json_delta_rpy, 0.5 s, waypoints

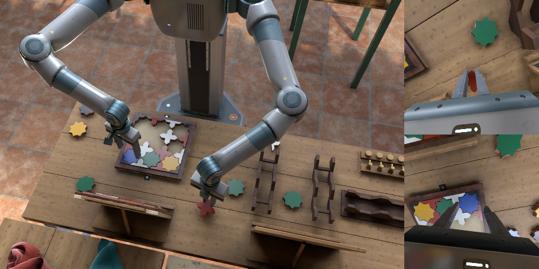R 564 -134 63, 0 0 -100, -33 -95 0, 77. L 697 221 42, 0 0 -100, 29 96 0, 21. Base. Camera 1257 333 1429, -51 -12 -85, -22 97 -1

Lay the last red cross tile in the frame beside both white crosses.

{"right": {"position": {"x": -87.0, "y": -122.2, "z": 12.6}, "rotation": {"roll": -0.1, "pitch": 0.1, "yaw": 24.8}, "grip": 0.66}, "left": {"position": {"x": -111.2, "y": -127.7, "z": 31.5}, "rotation": {"roll": -0.1, "pitch": 0.2, "yaw": -33.8}, "grip": 0.08}, "base": {"forward": -0.1, "left": 0.0, "turn_left": 0.0}}
